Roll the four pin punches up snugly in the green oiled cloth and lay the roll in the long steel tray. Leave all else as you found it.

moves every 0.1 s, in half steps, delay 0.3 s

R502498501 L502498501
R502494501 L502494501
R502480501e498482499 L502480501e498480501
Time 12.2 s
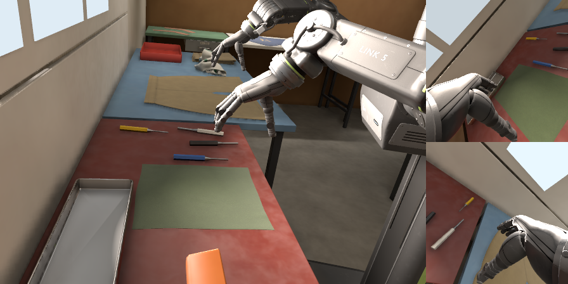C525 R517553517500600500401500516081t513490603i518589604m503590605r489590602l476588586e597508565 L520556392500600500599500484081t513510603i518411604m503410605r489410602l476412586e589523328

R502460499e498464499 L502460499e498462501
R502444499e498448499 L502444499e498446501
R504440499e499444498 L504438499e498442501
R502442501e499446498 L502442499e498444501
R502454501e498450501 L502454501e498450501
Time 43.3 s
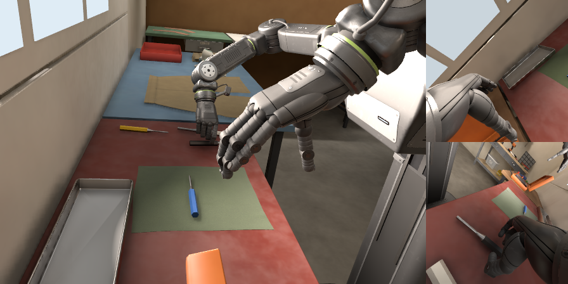C525 R506602472501600501520500402022t514515590i513564592m506537563r492534555l482533550e554528534 L519541332500600500599500512081t513510603i518411604m503410605r489410602l476412586e603508290

hold
hold
hold
Rt500502500i500497500
Rt500504500i501495500
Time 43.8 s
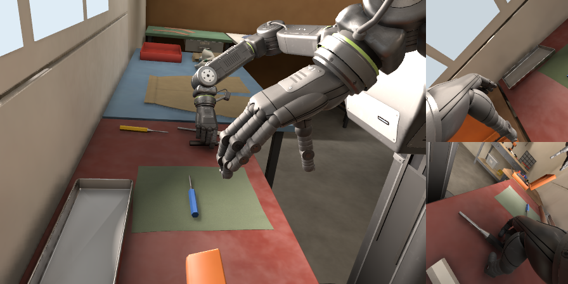C525 R507605472500600501520501402022t514515590i513564592m506537563r492534555l482533550e553530533 L519541332500600500599500512081t513510603i518411604m503410605r489410602l476412586e603508290

Rt500505500
Ri500495500
Ri500495500
Rt500502500i500495500
Ri501495500
Rt501503500i501495500
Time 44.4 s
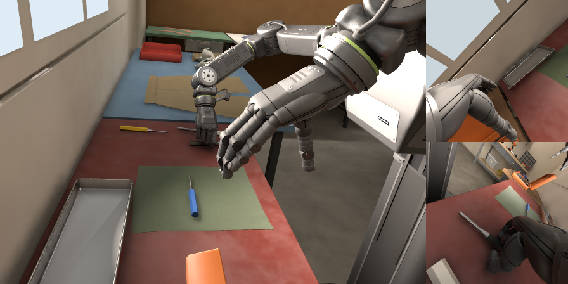C525 R507605472500600501520501402015t514520590i514558592m506537563r492534555l482533550e553530533 L519541332500600500599500512081t513510603i518411604m503410605r489410602l476412586e603508290

Rt501503500i501495500
Rt501504500i500499500
Rt500504500
Rt500499500i500499500
Rt500501499i501495498m500500499
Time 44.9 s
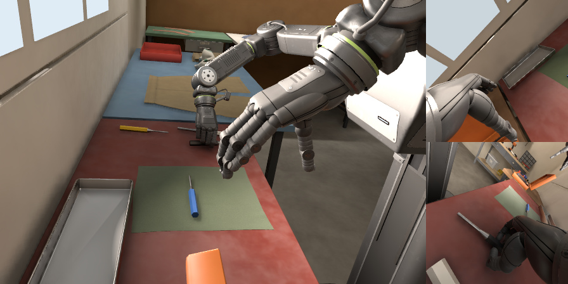C525 R507605472500600501520501402008t515524590i515551592m506537563r492534555l482533550e553530533 L519541332500600500599500512081t513510603i518411604m503410605r489410602l476412586e603508290

Rt500504498i501492497m500500497r500500498l501500498
Rt500507497i501492496
Ri501494497m500500497r500500497
Rt501508497i501493497m500500497l501500498
Rr500500498
Rt501508497m500500497r500500498l500500498
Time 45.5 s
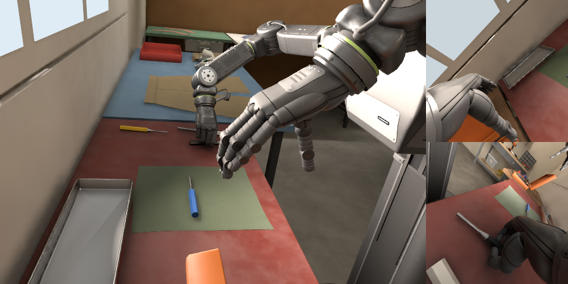C525 R507605472500600501520501402005t514525590i515548591m506537560r492534554l482533549e553530533 L519541332500600500599500512081t513510603i518411604m503410605r489410602l476412586e603508290

Rr500500498l500500498
R502498499
R502488499m500500498r500500498l500500498
R502472499
R501448496
R498430486498504501500m500501498r500501499l500501499
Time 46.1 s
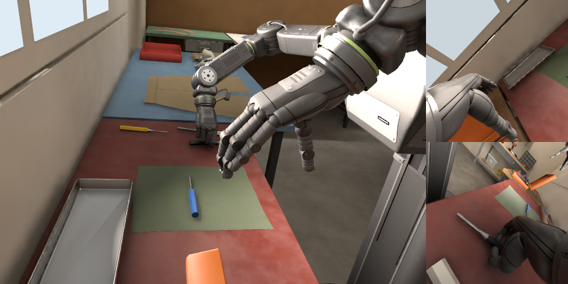C525 R507605472500600501520501402004t515526590i515548591m506537556r492533550l482533545e553530533 L519541332500600500599500512081t513510603i518411604m503410605r489410602l476412586e603508290

R492440463500526500500
R486462438500548500500
R482482416500566500500e475486484
R479492406500572500500r499501499l500501499
R478496400500574500500
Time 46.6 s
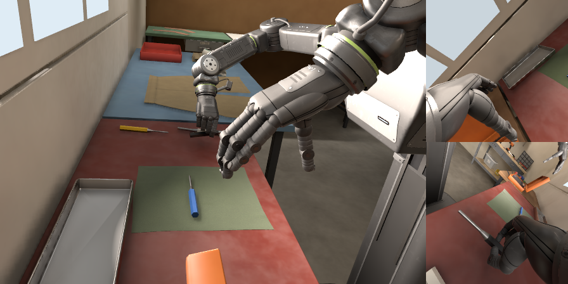C525 R506595470500600500516500401004t515526590i515548591m506538553r492534548l482534544e555527535 L519541332500600500599500512081t513510603i518411604m503410605r489410602l476412586e603508290

R479498398499576502500
R479498398499574502500
R481496397497574503500
R479496398499574502500
R477496396497576505500
